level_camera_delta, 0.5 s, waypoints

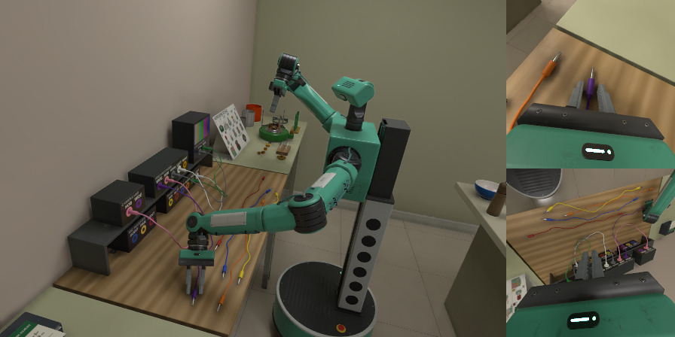R 114 332 1361, -23 93 -29, -25 -35 -91, 5. L -121 769 736, 4 71 -70, -100 0 -6, 28. Base. Camera 785, 3 42 91, 100 -8 0

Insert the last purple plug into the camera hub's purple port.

R500500500501500500502 L496490504500500500472 B499500500
